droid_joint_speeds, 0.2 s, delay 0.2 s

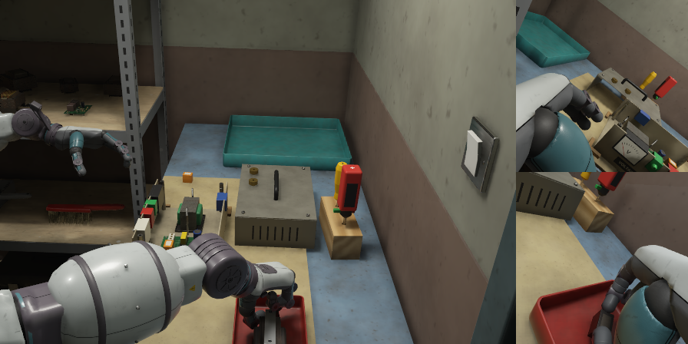R joints -10 56 10 101 57 -39 -1, 540 -578 835, 14 2 -99, 99 7 14, 11, tips 26 37 132, 26 79 136, 9 56 79. L joints -11 32 -14 130 54 -31 43, 417 44 936, 7 -92 -39, -100 -7 0, 105, tips 21 5 153, 30 -121 155, 6 -121 154. Torso joints 553. Base. Camera 76 -1203 1549, 50 74 -45, 84 -54 3

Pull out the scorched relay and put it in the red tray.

[-0.01, 0.00, 0.01, 0.01, -0.01, 0.00, 0.01, 0.90, -0.001, -0.009, 0.003, -0.001, 0.013, 0.001, 0.000, 0.000, 0.000, -0.01, 0.01, 0.00, 0.01, 0.00, 0.01, 0.00, 0.11, 0.000, 0.000, 0.000, 0.000, 0.000, 0.000, 0.000, 0.000, 0.000, -0.001, 0.000, 0.000, 0.00]
